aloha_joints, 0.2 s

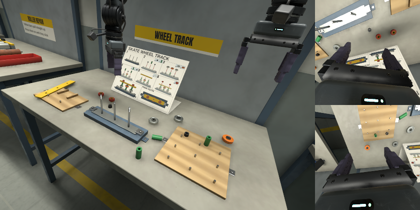R joints -31 116 4 117 -55 6 130, 370 -467 1174, 2 -4 -100, 3 100 -4, 94. L joints 83 17 -112 99 -67 -11 137, 406 61 1048, 0 0 -100, 56 83 0, 94. Torso joints 659. Base. Camera -109 -365 1255, 82 30 -49, 41 -90 14
[1.443, 0.300, -1.955, 1.725, -1.172, -0.186, 2.388, 1.00, -0.534, 2.032, 0.077, 2.041, -0.963, 0.098, 2.263, 1.00, 0.659, 0.000, 0.000, 0.000]

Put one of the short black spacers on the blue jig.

[1.443, 0.300, -1.955, 1.726, -1.173, -0.187, 2.389, 1.00, -0.428, 2.020, -0.067, 2.046, -0.942, 0.071, 2.239, 1.00, 0.659, 0.000, 0.000, 0.000]
